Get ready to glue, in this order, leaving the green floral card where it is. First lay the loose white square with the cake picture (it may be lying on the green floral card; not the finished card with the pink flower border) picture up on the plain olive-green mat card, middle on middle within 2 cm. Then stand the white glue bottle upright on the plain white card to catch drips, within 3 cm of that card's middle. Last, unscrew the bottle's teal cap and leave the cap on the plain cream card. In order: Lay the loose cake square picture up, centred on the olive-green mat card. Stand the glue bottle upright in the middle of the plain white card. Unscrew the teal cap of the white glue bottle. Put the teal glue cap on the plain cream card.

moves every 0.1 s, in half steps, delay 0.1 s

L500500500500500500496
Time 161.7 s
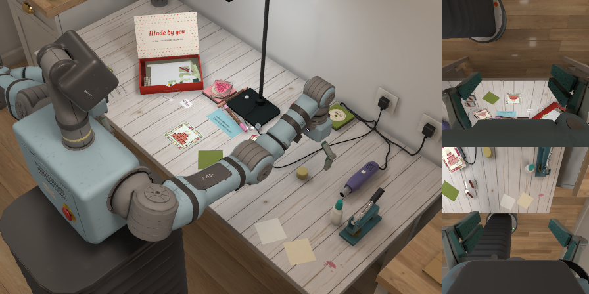C548 R562793499500600500568500427120e520754460 L408821550500600500432500573120e349763539

R505488503501500498500 L514500512502500494500
R512470511506500495500 L536502529505500486490
R514460515507500493500 L556502549508500481500
R513460514505500493500 L573504563510500478493
R509470508502500497500 L582504571510498478500
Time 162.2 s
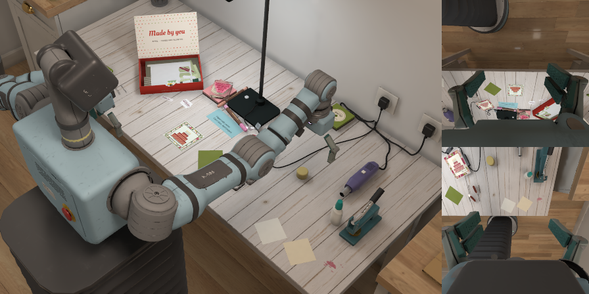C548 R564785502504600504568500427120e521749461 L419822560512599504432506573103e356775537

L582504568511496481494
L582504568510496485500
L582504568511496488494
L580504567510496492500
L582502571511496498494
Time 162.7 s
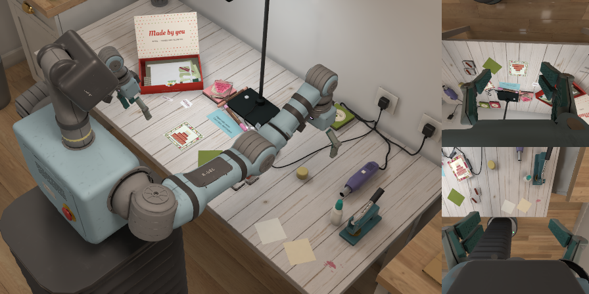C548 R565784502505600504568500427120e521748461 L440824579524597510431510572091e383790538

L582502571513498502500
L579502569515500506496
L570502560517502507500
L555500547517502507500
L533498530514502505500
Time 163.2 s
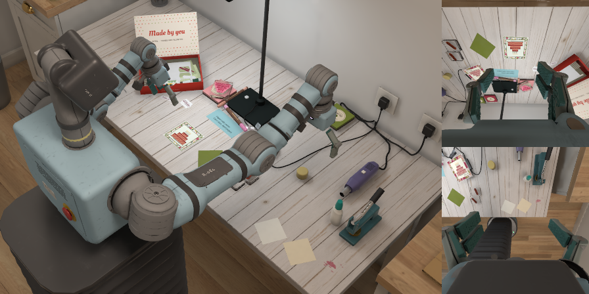C548 R565784502505600504568500427120e521748461 L460825596519596519432500573081e412786540

L514498512
hold
hold
L500500500501500498500
R500502500 L500502500
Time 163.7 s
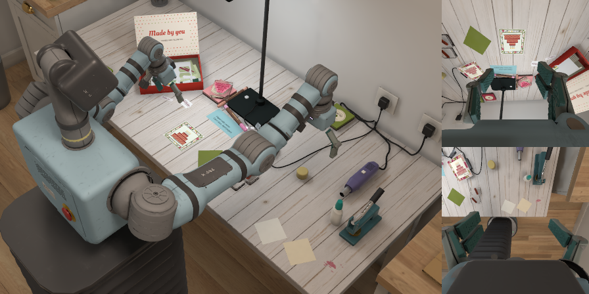C548 R565784502505600504568500427120e521748461 L462825597519596522432497574081e414786540

R501512498e500514500 L500510500e498512499
R501524498e500526500 L500522500e500524500
R500534500e500538500 L500534500e500538500
R500542500e500544500 L500542500e500544500
R500552500e498552499 L500552500e499548497
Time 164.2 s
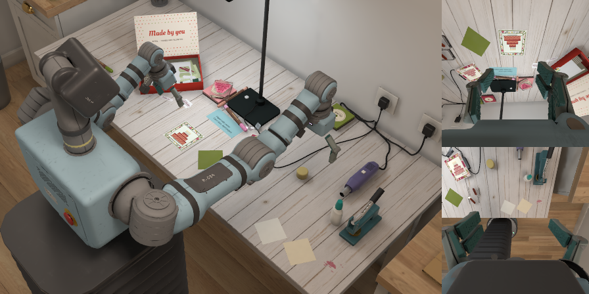C548 R565791502505600504568500427120e521755461 L462832597519596522432497574081e413793540

R500552500e498552499 L500554500e499546497
R500546500e500548500 L500548500e501544498
R500540500e500542500 L500540500e500542500
R498542499e500544500 L500540500e500544500
R498542499e500546500 L500540500e500544500
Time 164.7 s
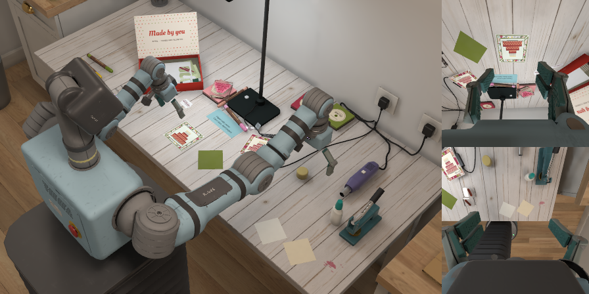C548 R565804502505600504568500427120e521768461 L462845597519596522432497574081e414805539

R500542500e500546500 L500542500e500546500
R500544500e500544500 L500544500e498544499
R500544500e500544500 L500544500e498544499
R500542500e500544500 L498542499e500544500
R500540500e500544500 L500540500e500544500
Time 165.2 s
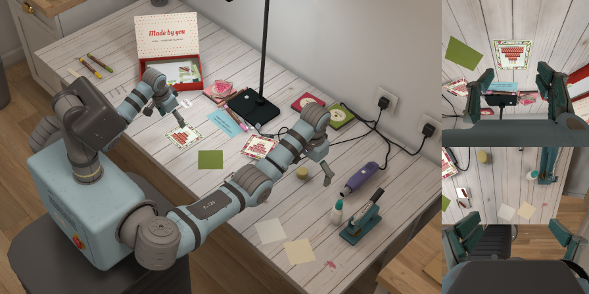C548 R565817502505600504568500427120e521780461 L462857597519596522432497574081e413818540

R500542500e500546500 L500542500e500544500
R500544500e500546500 L501544498e500544500
R500544500e500544500 L500544500e498544499
R500536500e500540500 L500536500e500542500
R500526500e500532500 L498526499e501536503
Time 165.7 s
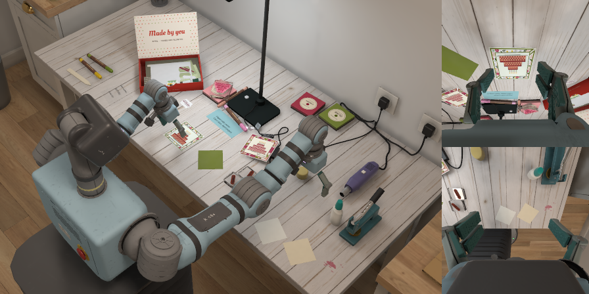C548 R565828502505600504568500427120e521792461 L462869597519596522432497574081e414830540

R498514499 L498514499e500520500
R498504499 L500504500
hold
hold
hold
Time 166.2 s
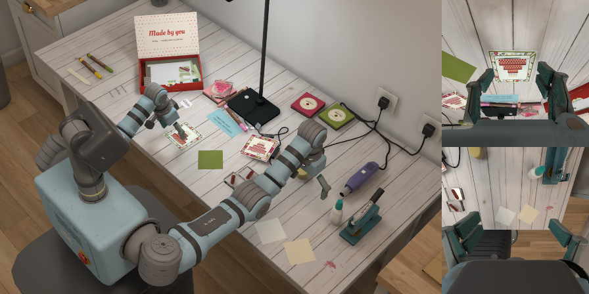C548 R565830502505600504568500427120e521794461 L462870597519596522432497574081e414832540

hold
L499522502
L499542504
L501542503500502500500
L499534502
L499528502
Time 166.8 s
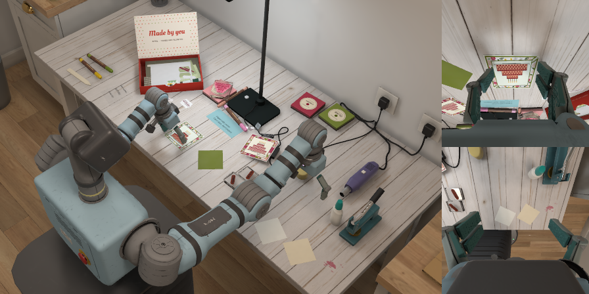C548 R565830502505600504568500427120e521794461 L462878598520596521433497574081e414833539

L499518502502500501492
L497508501
L492506504500500500484
L493508507
L493510507500500500489
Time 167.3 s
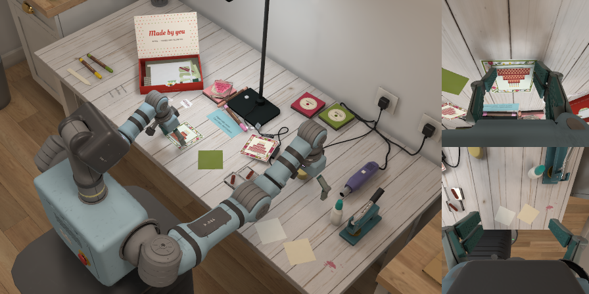C548 R565830502505600504568500427120e521794461 L461879599519596522433496574065e413833539

L492508509
L493510507502498501489
L493508507
L493510507499500502489
L492508509501500503500
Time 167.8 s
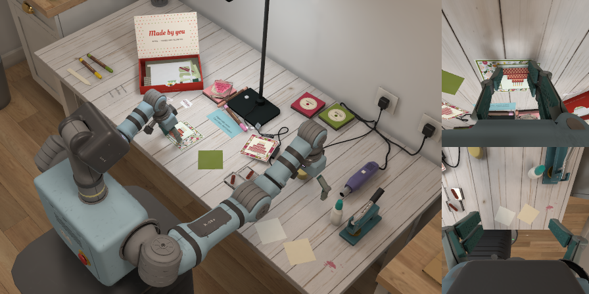C548 R565830502505600504568500427120e521794461 L459879600519595524433495574046e412832540

L493510507502500501489
L492510509502500501500
L492510509501500503489
L490510508502500504500
L493510507504500505490
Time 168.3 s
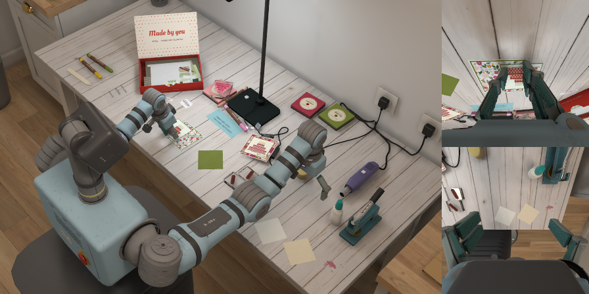C548 R565830502505600504568500427120e521794461 L457879602517595525433492574022e412832540

L493510507505500506500
L494508505504500505500
L494508505503498502500
hold
hold
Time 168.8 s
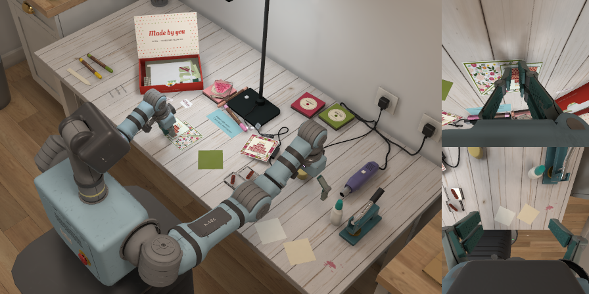C548 R565830502505600504568500427120e521794461 L457879603514595529433487573014e412833540

hold
L498490506503510502500
L498476511506520502500
L500476517514532500500
L502488521522542500500
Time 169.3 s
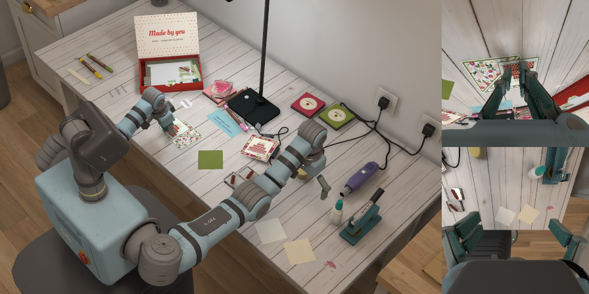C548 R565830502504600504568500427120e521794461 L456876606517593532444482581014e410833540

L504494522528546502500
L504496522530546502500
L504498522534544499500
L502498521536540501500
L502498521539538500500
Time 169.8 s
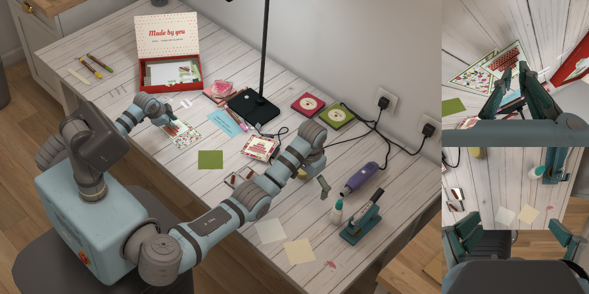C548 R565830502504600504568500427120e521794461 L457875612533582547481457588014e402837538

L502498521542536500500
L502500521545532502500
L502500521547530503500
L502502521548528504500
L501504523548526504500
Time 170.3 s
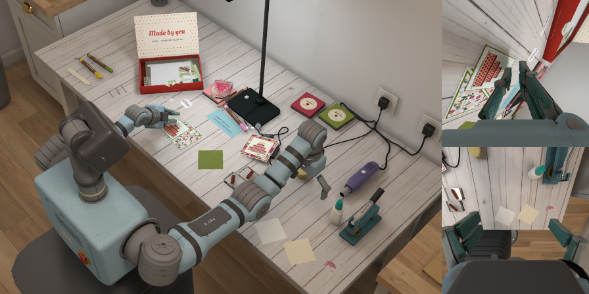C548 R565830502504600504568500427120e521794461 L458875619549557565509422562014e394841533

L501508523546520507500
L500510522539514510500
L501510513524508507500
hold
L500500500
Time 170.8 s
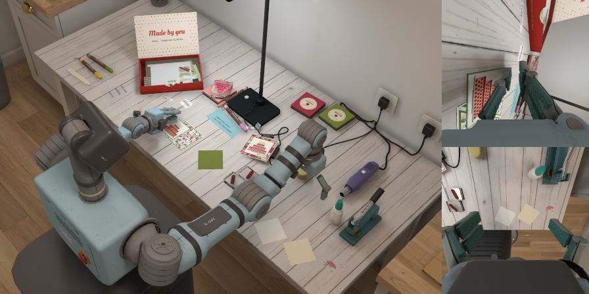C548 R565830502505600504568500427120e521794461 L459877622553544572519410540014e394842532

hold
L498502499
L500508500
L499514502
L500514500
L498510499
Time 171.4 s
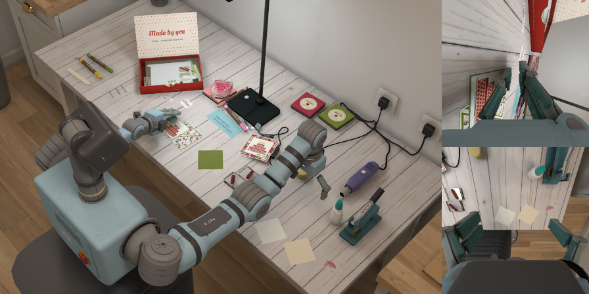C548 R565830502505600504568500427120e521794461 L458879622553544572518411541014e395842532

L490506490
L481504482
L474502477
L471502475
L476500479500502500500
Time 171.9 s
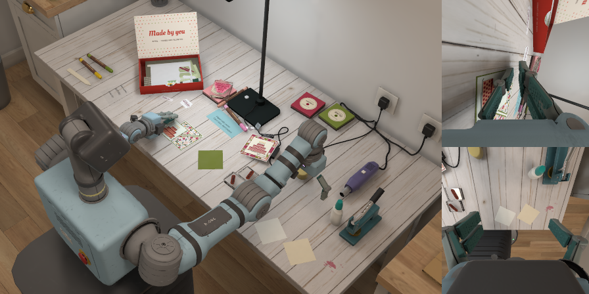C548 R565830502504600504568500427120e521794461 L454879619553544572518411541013e388844528

L481500485
L490502493
L497502498
hold
hold
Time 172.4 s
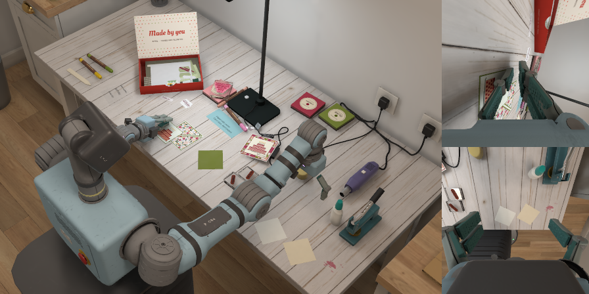C548 R565830502505600504568500427120e521794461 L451880616554544572519410540013e385844527

L486500488
L473500476
L464500468
L459500464
L457502461
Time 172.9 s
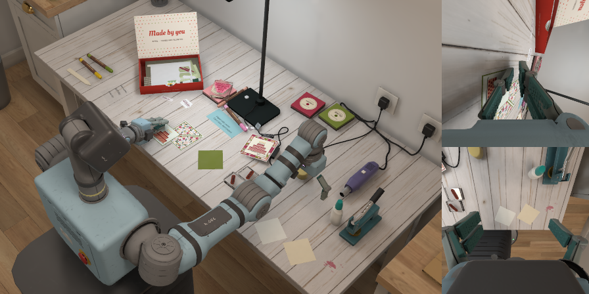C548 R565830502504600504568500427120e521794461 L445879611554544572519410540013e375844523

L457502461
L456502462
L459502464
L466502472
L476500479
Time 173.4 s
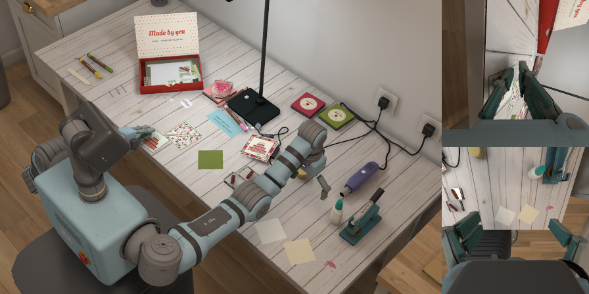C548 R565830502504600504568500427120e521794461 L434880601554544572519410540013e360839518

L488500489
hold
hold
L493502493
L486500488
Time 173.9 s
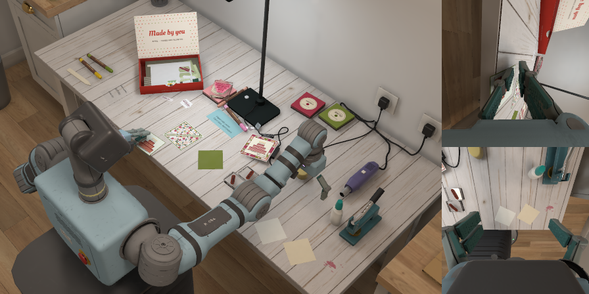C548 R565830502505600504568500427120e521794461 L431879598554544572519410540013e357838517

L486500488
L490500490
L493502493
hold
hold
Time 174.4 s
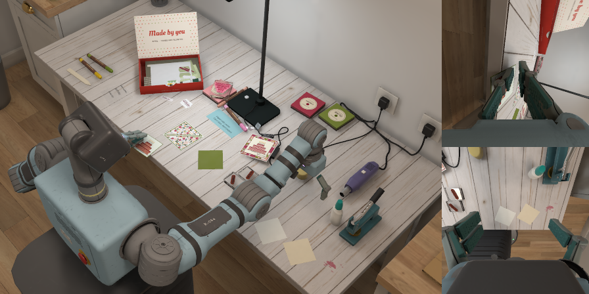C548 R565830502505600504568500427120e521794461 L429880596554544572519410540013e355836516

hold
L497490486502498501500
L493480471506496499500
L493484457511496498500
L496494449515494496500
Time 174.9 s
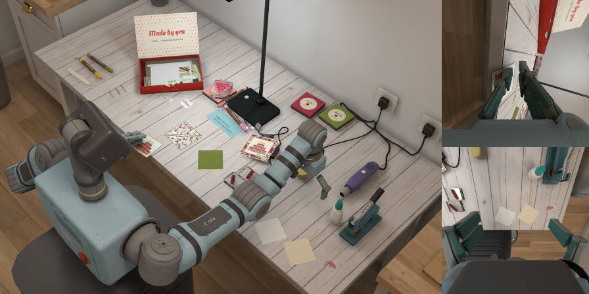C548 R565830502504600504568500427120e521794461 L427877590552541575518409537014e351836512

L497496444518492495500
L495498443518492495500
L496500446517492497500
L496500453515494496503
L495502465515494496500
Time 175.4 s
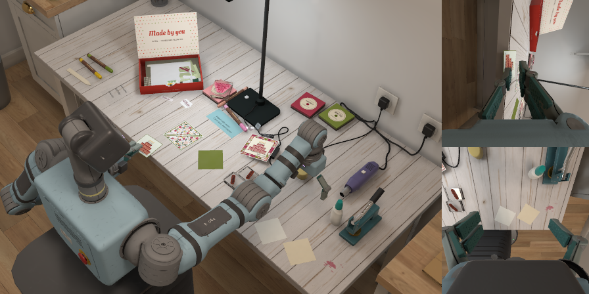C548 R565830502505600504568500427120e521794461 L426877577547528583513404525014e353841494

L494506477513494495507
L496510488513496495500
L499512494513500495503
L502514497512502494500
L505516496509502494505
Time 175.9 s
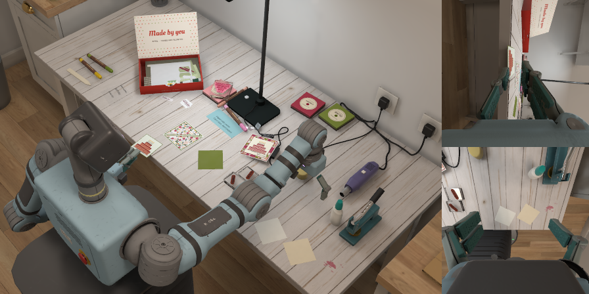C548 R565830502505600504568500427120e521794461 L425879573546515588507401513025e358845486

L503518499512500494500
L500518500513500495504
L502516501512502494500
L503516499510502492500
hold
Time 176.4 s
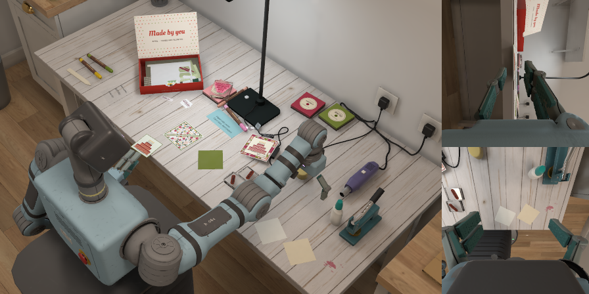C548 R565830502505600504568500427120e521794461 L426884572547502588501400502034e365848487

L501502498503500499500
L500500500
hold
L501500503
L509500516
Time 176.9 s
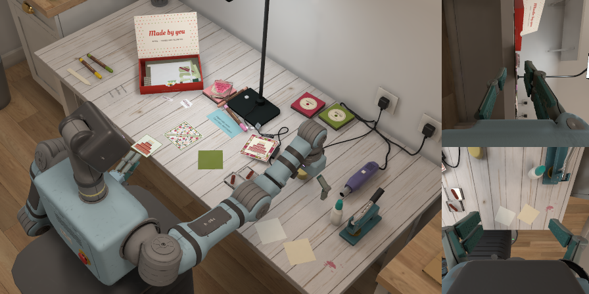C548 R565830502505600504568500427120e521794461 L426884572547499588500400499034e366849487

L517500531
L520500538
L516500533499500502478
L511500520
hold
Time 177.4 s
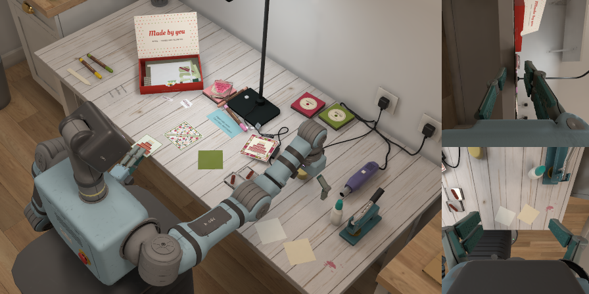C548 R565830502505600504568500427120e521794461 L430884580547499588500400499030e370850493

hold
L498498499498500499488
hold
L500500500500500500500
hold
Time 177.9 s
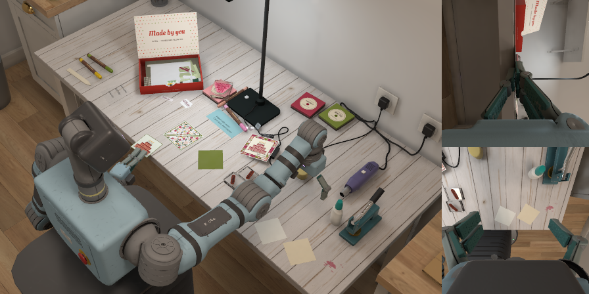C548 R565830502505600504568500427120e521794461 L430884580547500588500400500000e370850493

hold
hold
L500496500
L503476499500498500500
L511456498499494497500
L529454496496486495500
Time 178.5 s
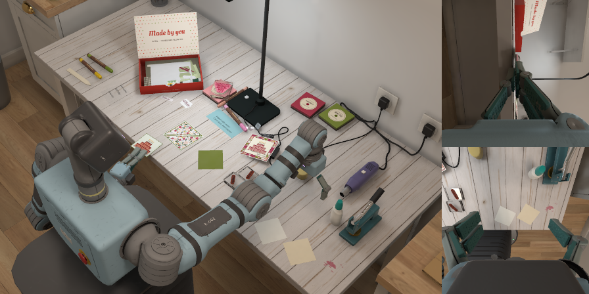C548 R565830502505600504568500427120e521794461 L431881580546501589500400501000e368850492

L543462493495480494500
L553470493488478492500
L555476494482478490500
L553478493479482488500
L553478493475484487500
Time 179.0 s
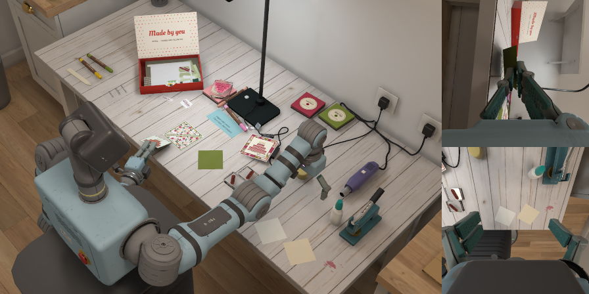C548 R565830502505600504568500427120e521794461 L443872579528508596491401511006e386854483

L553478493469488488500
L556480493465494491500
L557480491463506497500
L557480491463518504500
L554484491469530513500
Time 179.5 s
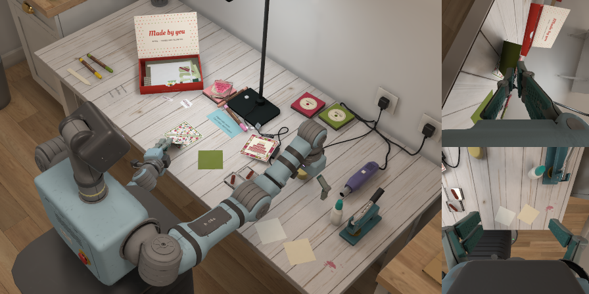C548 R565830502505600504568500427120e521794461 L458867577525535590484410540001e403855484

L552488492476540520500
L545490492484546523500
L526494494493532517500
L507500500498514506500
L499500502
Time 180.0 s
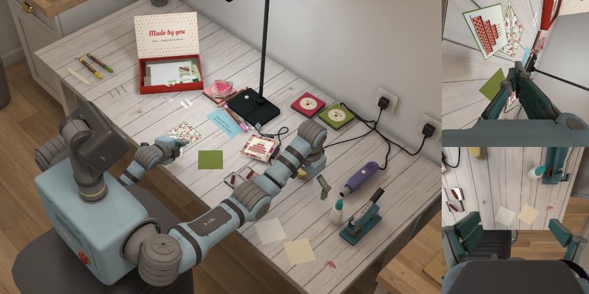C548 R565830502505600504568500427120e521794461 L470864575542554573512417554000e404854494

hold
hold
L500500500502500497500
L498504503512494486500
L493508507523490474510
